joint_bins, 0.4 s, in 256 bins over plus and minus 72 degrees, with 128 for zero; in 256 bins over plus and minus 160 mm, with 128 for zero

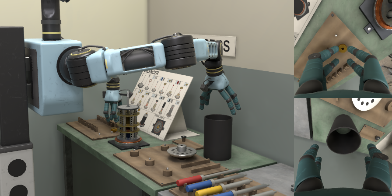R joints 104 42 -105 82 -84 69 110, 608 -207 184, 28 11 -95, -34 94 0, 112, tips 18 -66 131, 19 66 131, -19 66 131, -19 -66 131. L joints 108 67 -124 117 88 -71 91, 413 285 63, 0 0 -100, -73 -68 0, 19, tips 19 18 131, 19 -18 131, -19 -18 131, -19 18 131. Torso joints 661. Base. Camera -391 -1379 502, 50 85 -18, 86 -51 0

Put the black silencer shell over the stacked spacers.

127 128 128 128 127 127 128 255 128 128 128 128 128 128 128 128 128 128 128 128 128 128 128 128 128 128 128 44 128 128 128 128 128 128 128 128 128 128 128 128 128 128 128 128
